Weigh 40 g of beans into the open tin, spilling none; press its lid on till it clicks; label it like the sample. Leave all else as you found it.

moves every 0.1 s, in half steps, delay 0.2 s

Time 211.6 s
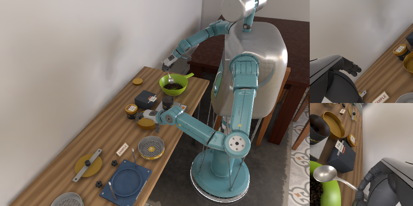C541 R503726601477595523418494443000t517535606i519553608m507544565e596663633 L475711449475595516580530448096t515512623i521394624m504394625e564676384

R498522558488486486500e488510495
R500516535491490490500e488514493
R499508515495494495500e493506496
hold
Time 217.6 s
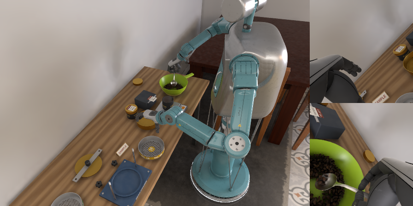C541 R518743613506600506401505515000t517535606i519553608m507544565e601663634 L475711448475595516580530448096t515512623i521394624m504394625e564676384

R502538501
R500538500
R500534500
R500526500
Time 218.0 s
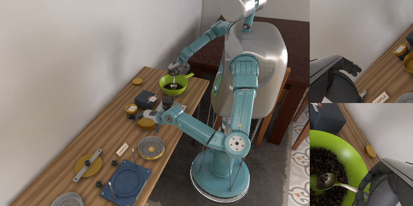C541 R518751613507599509402505519000t517535606i519553608m507544565e599669631 L475711449475595516580530448096t515512623i521394624m504394625e564676384

R500516500504500499500
R500506498512500499500
R499500496518500498500
R499500496522500497500t502504498i501497499m500501500
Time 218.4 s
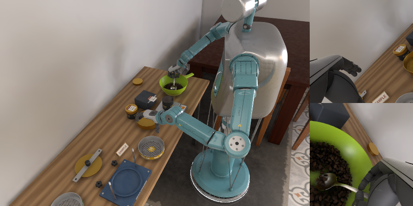C541 R518755613508599513402505519000t517535606i519553608m507544565e598671630 L475711449475595516580530448096t515512623i521394624m504394625e564676384

R500500498526500498500
R500500498526500498500
R500500498524500498500
R500500498520500497500
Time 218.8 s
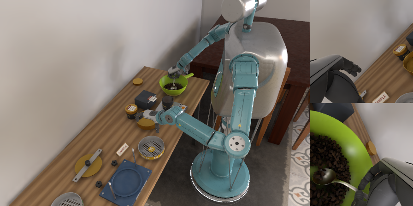C541 R518755613510595530402504520000t519535606i519553609m507545565e595675627 L475711449475595516580530448096t515512623i521394624m504394625e564676384

R500496498514500499500
R500488500510500498500
R500476500508500498500
R500464502510500500500
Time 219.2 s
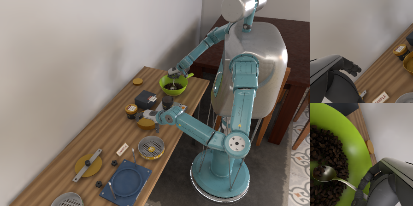C541 R518753614511591540402503520000t519535606i520553609m507545565e593677626 L475711449475595516580530448096t515512623i521394624m504394625e564676384

R501456506514500499500
R500452510514500499500e492480510
R500460510512500497500
R500474508508500498500
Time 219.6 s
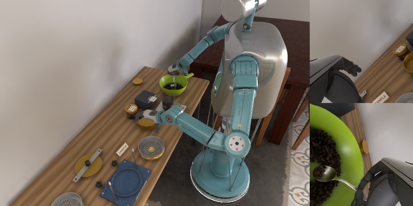C541 R519744615512587548402502521000t519536606i520553609m507545565e592674627 L475711448475595516580530448096t515512623i521394624m504394625e564677384

R501486504504500499500
hold
hold
hold
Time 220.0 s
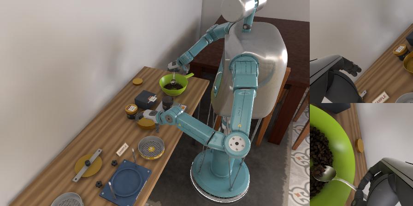C541 R519740616513585552402502521000t519536606i520553609m507545565e592673628 L475711449475595516580530448096t515512623i521394624m504394625e564677384

R500500500
hold
hold
R504500499502494508500t499503499i500496497
